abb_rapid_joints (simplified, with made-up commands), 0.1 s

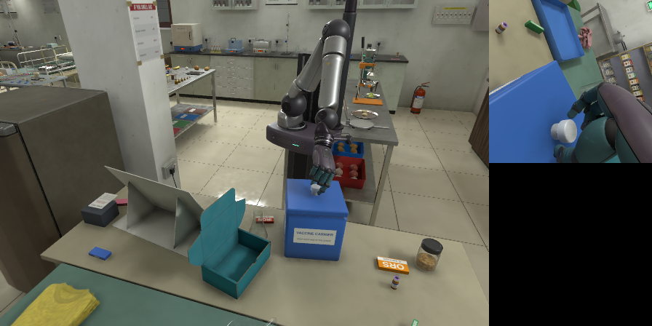R joints -89 29 -44 118 -36 0 34, 400 341 242, 30 -19 -93, 62 78 4, 27, tips 15 18 124, 16 74 125, 7 44 68, -10 42 59, -22 41 54. Torso joints 649. Base. Camera 1186 744 793, -64 -60 -47, -68 73 -1
MoveAbsJ [-88.9,28.7,-43.5,118.2,-35.8,0.3,33.6], v10, fine, tool0;
g_MoveTo 26.7;
Set_thumb [15.0,17.5,124.2];
Set_index [15.6,74.4,125.0];
Set_middle [6.8,44.0,68.0];
Set_ring [-10.2,41.7,59.0];
Set_little [-22.0,40.8,53.8];
Set_torso [649.3];
Set_base [0.0,0.0,0.0];

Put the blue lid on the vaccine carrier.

MoveAbsJ [-86.5,17.0,-38.7,118.7,-42.4,10.2,34.2], v500, fine, tool0;
g_MoveTo 27.5;
Set_thumb [14.9,17.3,124.2];
Set_index [15.7,75.2,124.9];
Set_middle [6.2,43.6,73.4];
Set_ring [-10.3,40.6,62.8];
Set_little [-21.3,39.7,56.6];
Set_base [0.1,-0.1,0.0];
